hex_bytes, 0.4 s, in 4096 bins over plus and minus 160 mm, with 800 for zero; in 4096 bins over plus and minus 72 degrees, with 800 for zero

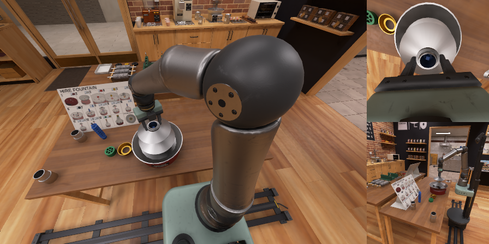R -147 466 365, 0 100 0, 85 0 52, 61. Base. Camera 710, 0 77 64, 100 0 0

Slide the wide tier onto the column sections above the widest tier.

7FF8058D48008008008A4800800800
